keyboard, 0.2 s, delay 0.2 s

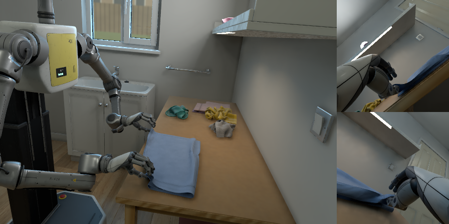R -37 511 744, 86 49 -12, 48 -87 -15, 24, tips 15 31 134, 25 71 135, 6 71 135, -11 71 132. L -57 520 1192, 88 47 -11, -45 88 15, 24, tips 15 -31 134, 25 -71 135, 7 -71 135, -11 -71 131. Base. Camera 1363, 3 33 94, 100 -8 0

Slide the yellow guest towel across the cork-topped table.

R> a9 r1 w1 x1 L> a9 r1 w3 x1
